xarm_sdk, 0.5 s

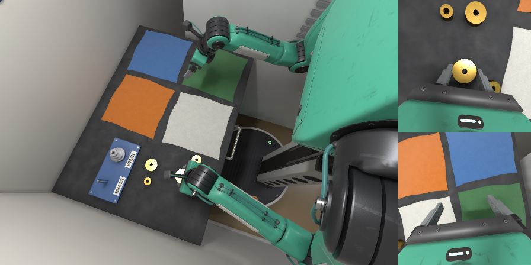R 476 -165 949, 43 1 -90, 1 -100 -1, 110. L 354 258 838, 38 1 -93, 5 -100 1, 57. Base. Camera 276 290 1606, 10 -28 -96, -94 -35 0
right.set_servo_cartesian([475.8, -164.9, 948.7, -179.4, -25.6, 0.2])
right.set_gripper_position(850)
left.set_servo_cartesian([354.2, 257.7, 837.9, 179.5, -22.3, 3.0])
left.set_gripper_position(442)
base.move(0.0, 0.0, 0.0)

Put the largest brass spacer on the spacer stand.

right.set_servo_cartesian([475.7, -165.0, 948.8, -179.4, -25.6, 0.2])
left.set_servo_cartesian([368.0, 264.0, 882.1, 179.4, -22.6, 3.5])
left.set_gripper_position(364)
base.move(0.0, -0.1, 0.0)
